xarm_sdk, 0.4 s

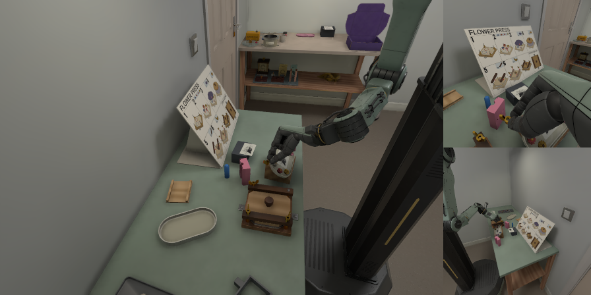R 350 167 134, 48 28 -83, 55 -83 4, 0, tips 20 44 149, 22 61 150, 8 54 75, -13 52 67. Base. Camera 299 803 677, 27 -73 -62, -95 -31 -4
arm.set_servo_cartesian([350.3, 167.1, 133.6, 177.4, -33.9, 35.1])
arm.set_gripper_position(0)
arm.move_thumb(19.5, 43.6, 149.1)
arm.move_index(22.5, 61.5, 150.0)
arm.move_middle(8.3, 54.1, 75.5)
arm.move_ring(-13.4, 51.7, 67.3)
base.move(0.0, 0.0, 0.0)

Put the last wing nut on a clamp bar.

arm.set_servo_cartesian([282.6, 200.6, 126.9, 177.6, -32.7, 45.8])
arm.move_thumb(20.4, 54.1, 146.4)
arm.move_index(22.5, 59.4, 149.0)
arm.move_middle(8.3, 54.1, 75.4)
arm.move_ring(-13.4, 51.8, 67.4)
